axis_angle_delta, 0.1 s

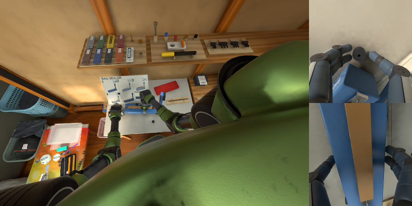R 452 -109 43, 20 1 -98, 86 -48 17, 97, tips 0 -58 146, 12 56 147, -12 56 147. L 531 114 23, 0 0 -100, 100 3 0, 34, tips 0 26 145, 12 -25 147, -12 -25 147. Base. Head -27 66. Camera 87 -27 997, 36 -19 -91, -46 -89 0

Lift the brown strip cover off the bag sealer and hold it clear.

right position: 0.0 0.0 0.0; gripper: 10.2; thumb: 0.0 -0.2 -0.1; index: 0.0 0.3 0.0; middle: 0.0 0.3 0.0
left position: 0.0 0.0 0.0; gripper: 3.7; thumb: 0.0 0.2 0.0; index: 0.0 -0.2 0.0; middle: 0.0 -0.2 0.0
base: 0.0 0.0 0.0
